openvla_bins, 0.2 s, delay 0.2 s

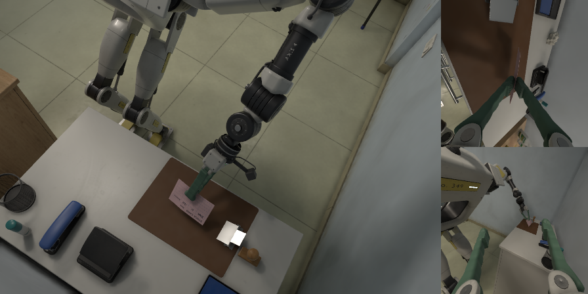R -670 -271 764, 97 21 10, -7 67 -74, 124. L -78 130 909, -55 74 39, -39 19 -90, 1. Camera 961, 11 -42 -90

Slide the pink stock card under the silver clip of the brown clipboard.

128 128 128 128 128 128 255 132 137 134 144 139 120 0
